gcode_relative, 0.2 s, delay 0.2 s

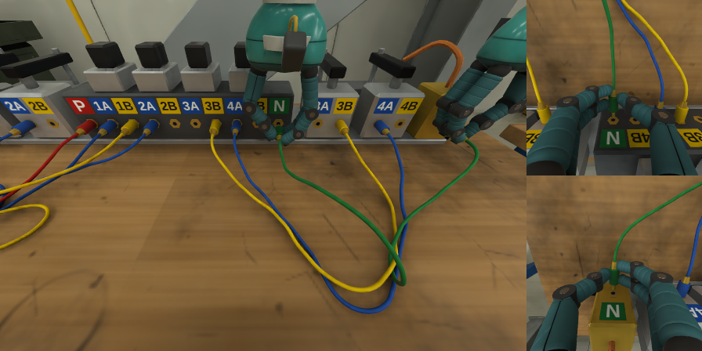R 454 -309 54, 0 0 -100, -9 100 0, 7, tips 0 -13 144, 12 11 146, -12 12 146. L 449 -24 54, 0 1 -100, 5 100 1, 6, tips 0 12 144, 12 -10 146, -12 -13 146. Base. Head 0 43. Camera 191 0 203, 73 0 -68, 0 -100 0

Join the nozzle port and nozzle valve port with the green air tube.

T1 G91 G1 X5.1 Y0.0 Z-0.5 A0.0 B0.0 C0.0 S0.0
T2 G91 G1 X5.6 Y0.0 Z0.9 A0.0 B0.0 C0.0 S0.0
